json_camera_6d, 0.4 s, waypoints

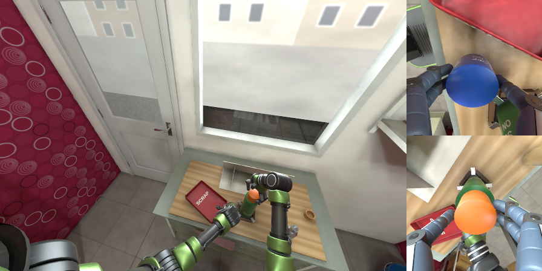R 273 319 786, 0 75 66, 49 57 -66, 59, tips 0 -39 146, 12 37 147, -12 37 147. L 154 507 877, 0 76 65, 40 -60 70, 63, tips 0 39 145, 12 -41 146, -12 -41 146. Base. Camera 1002, 0 -75 -66
{"right": {"position": [0.273, 0.319, 0.786], "rotation": [0.869, -0.326, 0.372, 0.495, 0.571, -0.655], "gripper": 0.059, "thumb": [0.000, -0.039, 0.146], "index": [0.012, 0.037, 0.147], "middle": [-0.012, 0.037, 0.147]}, "left": {"position": [0.154, 0.507, 0.877], "rotation": [-0.917, -0.259, 0.303, 0.399, -0.597, 0.697], "gripper": 0.063, "thumb": [0.000, 0.039, 0.145], "index": [0.012, -0.041, 0.146], "middle": [-0.012, -0.041, 0.146]}, "base": [0.000, 0.000, 0.000]}

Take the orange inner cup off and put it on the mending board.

{"right": {"position": [0.273, 0.314, 0.782], "rotation": [0.869, -0.326, 0.372, 0.495, 0.571, -0.655], "gripper": 0.039, "thumb": [0.000, -0.033, 0.146], "index": [0.012, 0.033, 0.147], "middle": [-0.012, 0.033, 0.147]}, "left": {"position": [0.153, 0.482, 0.855], "rotation": [-0.917, -0.259, 0.303, 0.398, -0.597, 0.696], "gripper": 0.082, "thumb": [0.000, 0.049, 0.145], "index": [0.012, -0.049, 0.146], "middle": [-0.012, -0.049, 0.146]}, "base": [0.000, 0.000, 0.000]}
